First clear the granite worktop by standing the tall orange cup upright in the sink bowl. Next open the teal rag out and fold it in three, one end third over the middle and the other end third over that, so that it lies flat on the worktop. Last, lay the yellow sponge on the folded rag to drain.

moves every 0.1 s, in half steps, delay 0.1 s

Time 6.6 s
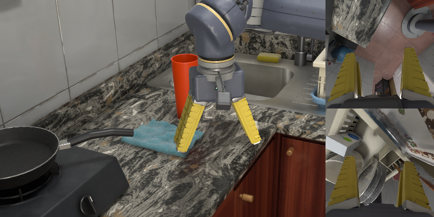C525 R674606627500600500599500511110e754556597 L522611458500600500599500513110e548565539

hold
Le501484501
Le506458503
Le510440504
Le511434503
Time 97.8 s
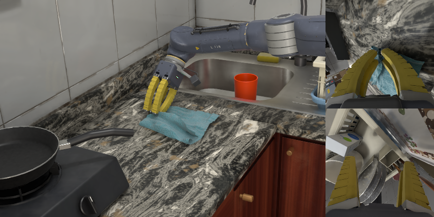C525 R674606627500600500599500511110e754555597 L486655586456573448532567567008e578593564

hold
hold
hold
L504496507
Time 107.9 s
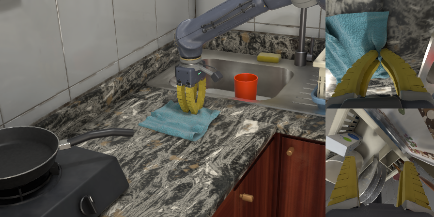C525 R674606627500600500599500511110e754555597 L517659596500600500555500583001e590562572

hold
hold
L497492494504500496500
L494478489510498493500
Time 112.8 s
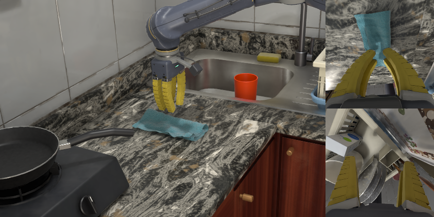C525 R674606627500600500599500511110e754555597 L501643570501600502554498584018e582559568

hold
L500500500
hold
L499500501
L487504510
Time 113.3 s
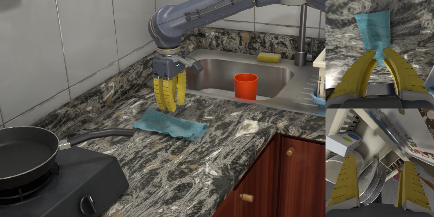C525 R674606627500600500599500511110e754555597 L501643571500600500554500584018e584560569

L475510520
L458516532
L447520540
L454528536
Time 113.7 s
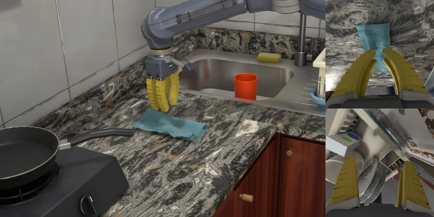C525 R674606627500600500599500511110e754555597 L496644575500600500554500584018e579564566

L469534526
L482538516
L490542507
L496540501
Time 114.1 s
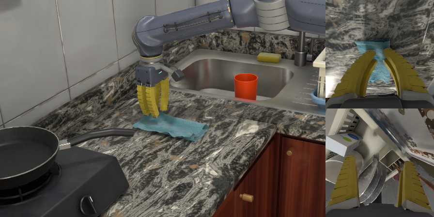C525 R674606627500600500599500511110e754555597 L488652581501600500554500584018e570573561

L500532500
L500518500
hold
L500488500
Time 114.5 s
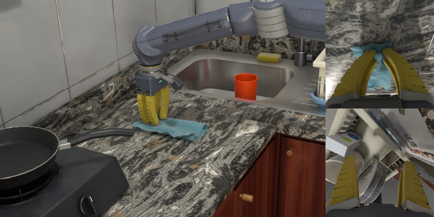C525 R674606627500600500599500511110e754555597 L488658581500600500554500584018e569578560

L501476501e503476503
L501464501
L503460500
L517454503
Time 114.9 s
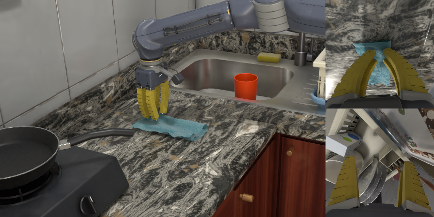C525 R674606627500600500599500511110e754555597 L488652581500600500554500584018e569574561

L533452507
L536460509
L528476505
L516490504
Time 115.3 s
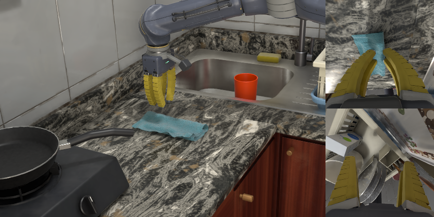C525 R674606627500600500599500511110e754555597 L494644582500600501554500584018e576566565

hold
L500500500
hold
L503498500500500500540
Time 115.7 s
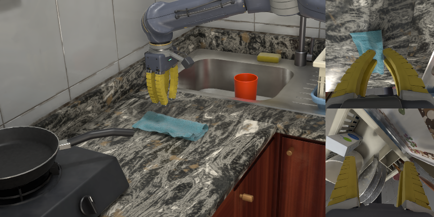C525 R674606627500600500599500511110e754555597 L495643583500600500554500584018e578565566

L511494508503504500540
L524488521507510498540
L543478539513518498540e536458515
L559468551517522500540
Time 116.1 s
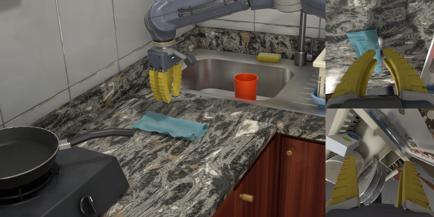C525 R674606627500600500599500511110e754555597 L498642584501600503557497582018e580563567

L570462560520526500540
L577462564521528498540
L580466567523530497540e553444512
L580470567521530498540e548446508
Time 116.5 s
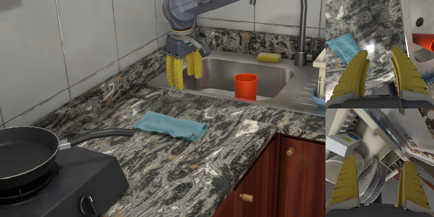C525 R674606627500600500599500511110e754555597 L514633598503598518573485567064e592552572

L582474568523528502540
L582478571524526507500
L582482571526526508500
L582488568524526510500
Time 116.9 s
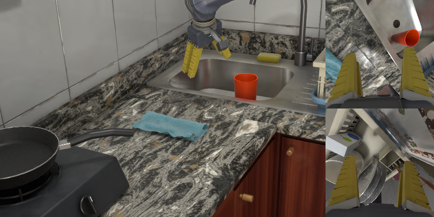C525 R674606627500600500599500511110e754555597 L532628613506594534585478547110e605542574

L583490569526526511500e558476506
L585490571526526511500
L583490569526526508500
L583490569526526508500
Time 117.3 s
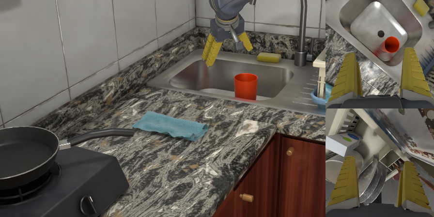C525 R674606627500600500599500511110e754555597 L549626628507586550594478526110e618537576

L583490569527526509500e545494502
L583492569526526511500e542496502
L582494571526526511500
L579496574526526508500
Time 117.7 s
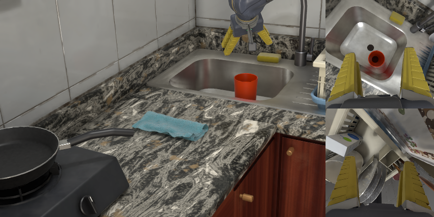C525 R674606627500600500599500511110e754555597 L567624643511576563598482503110e628536576

L572504572526526508500
L563512575524524510500
L556524583520518508500e510546513
L548536588516510507500
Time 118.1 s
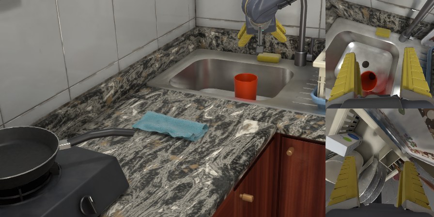C525 R674606627500600500599500511110e754555597 L580625657518567572598489485110e634542578

L537544591513506507500e512588517
L531552589510506507500e503598514
L527552582509506506500
L518544570510504504500
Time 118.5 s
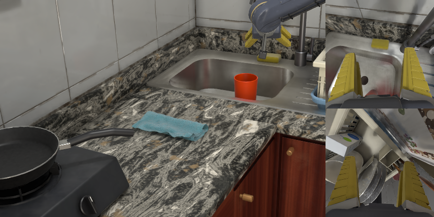C525 R674606627500600500599500511110e754555597 L589634676521561576597496477110e636558581

L512532554509502503500
L506524537
L500512517e494528500
L499504504501500501500
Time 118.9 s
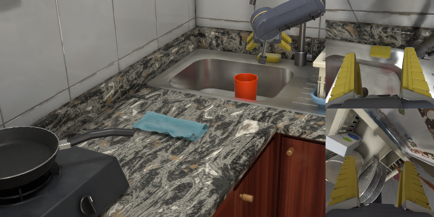C525 R674606627500600500599500511110e754555597 L593642688521558579597499474110e631570582

L500500500
hold
L499502501
L502510507
L503520517
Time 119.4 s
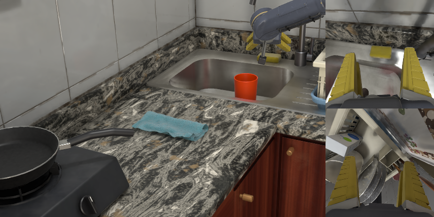C525 R674606627500600500599500511110e754555597 L592642689521558579597500474110e631572582

L505528524
L505532527
L505534527
L506536528e470560491
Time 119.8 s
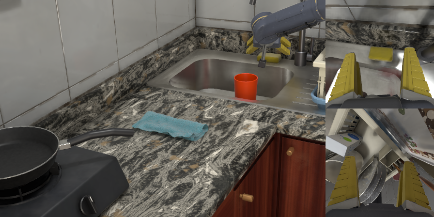C525 R674606627500600500599500511110e754555597 L593647693521558579597500474110e626579581

L505530524
L506524517501498499500
L502510510
hold
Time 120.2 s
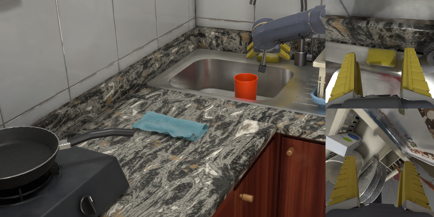C525 R674606627500600500599500511110e754555597 L594653698521558579597500474110e619590579

L499500501501500501500
hold
hold
L500500500500500500460
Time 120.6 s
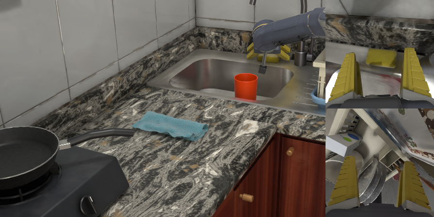C525 R674606627500600500599500511110e754555597 L595654699520557579597500475110e619591579

L500500500500500500460
L500500500500500500460
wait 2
L500500500500500500460
L500500500500500500470
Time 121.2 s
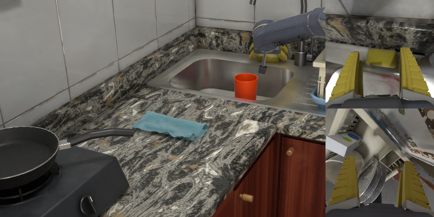C525 R674606627500600500599500511110e754555597 L595654699520557579597500475096e619591579

hold
hold
hold
hold
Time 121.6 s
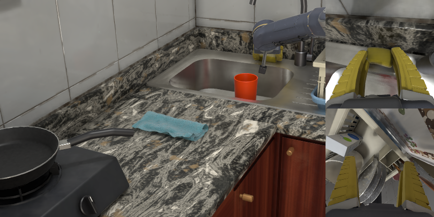C525 R674606627500600500599500511110e754555597 L595654699520557579597500475061e619591579

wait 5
L500498500
L498486493
L497470480
L494448463497502500500
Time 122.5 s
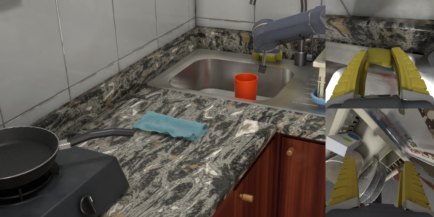C525 R674606627500600500599500511110e754555597 L594652697520557580597500475061e620589580

L489438448
L482430432494500500500
L479432421493500502500
L473434413490500502500
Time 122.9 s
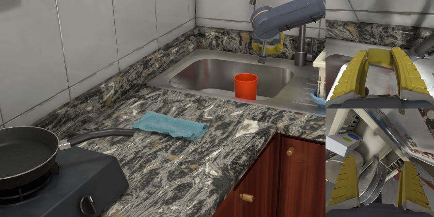C525 R674606627500600500599500511110e754555597 L592641688521558579597500475061e633573582

L467440410489502503500
L459450410492504503500
L449464409493504502500e486446495
L438480409494506500500e463456495
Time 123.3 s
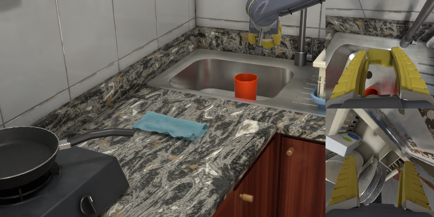C525 R674606627500600500599500511110e754555597 L584627666520563575596501474061e641559581

L432490412496508499500e446468495
L427500415497508500500e435478495
L425504416497508500500e428480494
L422504416499508499500
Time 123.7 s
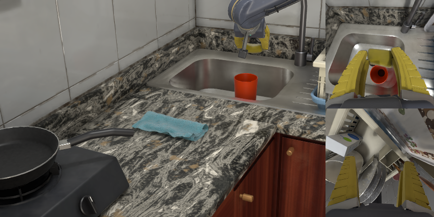C525 R674606627500600500599500511110e754555597 L572625650523565573595500470061e632551580

L422506416499508499500
L424506415497508500500
L427504418499508501500
L427504418500508500500e409482473
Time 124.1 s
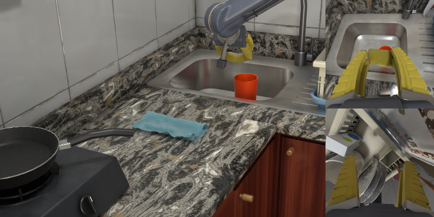C525 R674606627500600500599500511110e754555597 L554626630527565571593500464061e615548578

L425506416499508499500e405482469
L425504416497508500500e408488466
L424504418499508501500e410492463
L425504419499508501500e410494458
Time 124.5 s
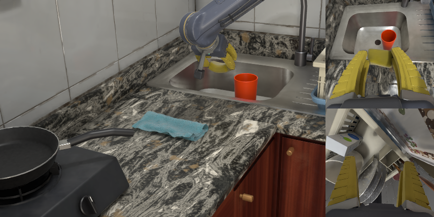C525 R674606627500600500599500511110e754555597 L540627615531566569591500459061e596544572

L425506416499508499500
L425504416497506500500
L425504416499506501500
L427504418499508501500
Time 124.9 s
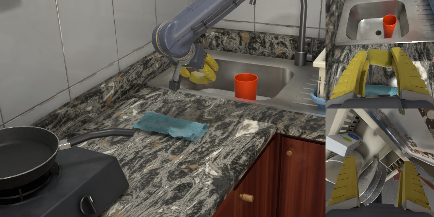C525 R674606627500600500599500511110e754555597 L522628595535566566589500454061e577544562

L427506418500508500500
L425510419500506500500
L428518422499506501500
L445540439499506501500
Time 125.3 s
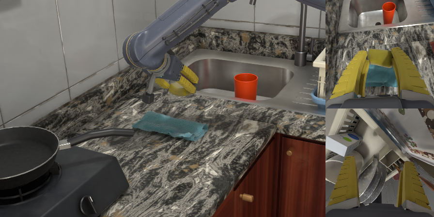C525 R674606627500600500599500511110e754555597 L506630577538567564586500449061e560546549

L464558460
L483556480
L494542492
L499522499
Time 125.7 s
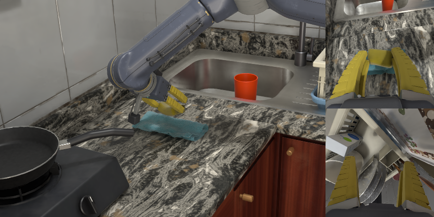C525 R674606627500600500599500511110e754555597 L500639570540567563585500447061e550556541

L500506500500500500500
L501500501
hold
hold
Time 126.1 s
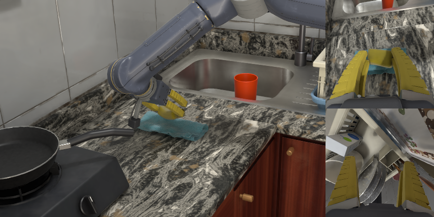C525 R674606627500600500599500511110e754555597 L499642569540567563585500447061e549558540

hold
L499510499
L499520499e494510494
L499526499
L499526499
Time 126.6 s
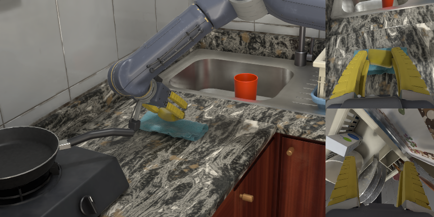C525 R674606627500600500599500511110e754555597 L499644569540567563585500447061e549559540

L499526499
L499522499
L500514497
hold
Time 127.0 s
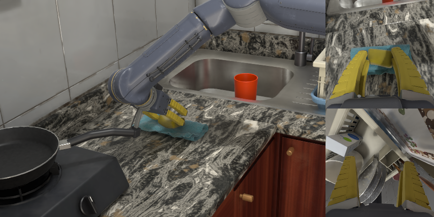C525 R674606627500600500599500511110e754555597 L499650569540567563585500447061e548563540

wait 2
L500500500500500500540
L500500500500500500540
L500500500500500500540
L500500500500500500540
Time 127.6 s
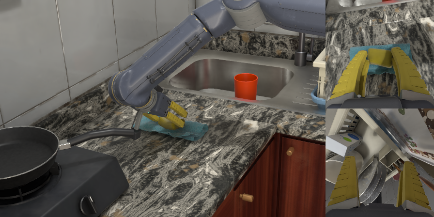C525 R674606627500600500599500511110e754555597 L499650569539567563585500447061e548564539

L500500500500500500540
L500500500500500500531
hold
hold
